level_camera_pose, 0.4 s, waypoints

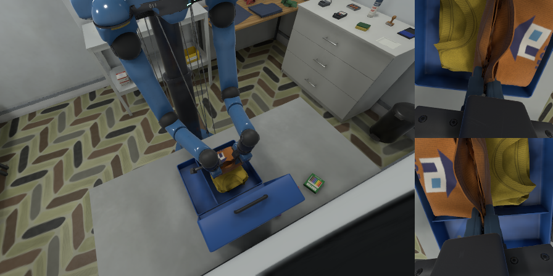R -29 889 384, 8 98 17, 45 12 -88, 8. L 85 888 442, -18 98 3, -46 -11 88, 8. Base. Camera 1823, -6 83 55, 100 8 0
R493722346508598517545512412008 L521722360482598503454489588008 B500500500

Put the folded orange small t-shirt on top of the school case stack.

R496729340501595530544527414006 L525729355474595517456473586005
